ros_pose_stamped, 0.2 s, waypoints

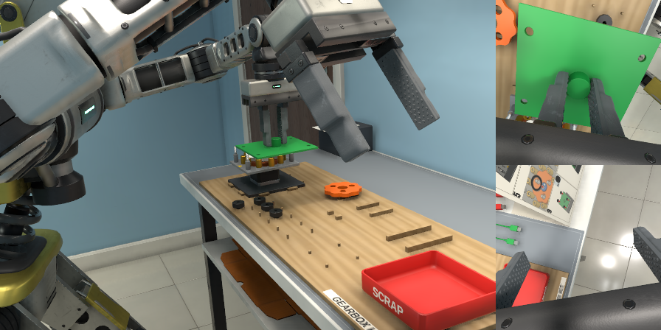R 470 -513 288, 37 -41 -83, -74 -67 0, 110. L 447 72 153, -1 0 -100, -96 -29 0, 23. Base. Camera 328 -906 378, 6 96 -27, 99 -8 -8
right_pose: {position: {x: 0.4702, y: -0.5134, z: 0.2885}, orientation: {x: 0.875, y: -0.389, z: 0.264, w: 0.118}}
right_gripper: {position: 0.1100}
left_pose: {position: {x: 0.4471, y: 0.0719, z: 0.1533}, orientation: {x: 0.803, y: -0.596, z: -0.003, w: 0.000}}
left_gripper: {position: 0.0228}
base: {forward: 0.0000, left: 0.0000, turn_left: 0.000}

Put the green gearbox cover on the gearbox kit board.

right_pose: {position: {x: 0.4700, y: -0.5136, z: 0.2887}, orientation: {x: 0.875, y: -0.388, z: 0.264, w: 0.117}}
left_pose: {position: {x: 0.4515, y: 0.0106, z: 0.1533}, orientation: {x: 0.802, y: -0.597, z: 0.000, w: 0.001}}
left_gripper: {position: 0.0000}
